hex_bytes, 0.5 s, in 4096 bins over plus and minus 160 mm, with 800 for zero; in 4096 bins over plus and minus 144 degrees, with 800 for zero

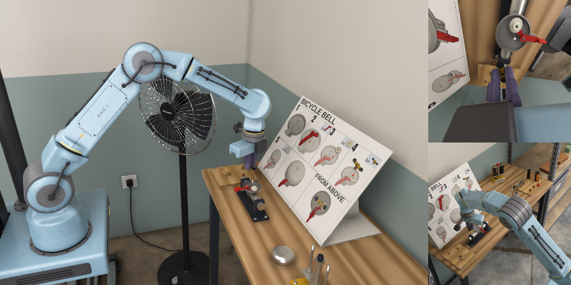R 119 529 891, 0 100 0, -78 0 -62, 9. Camera 642, 0 45 89, 100 -1 0

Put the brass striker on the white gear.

9DC9227E97FE7FE928E79
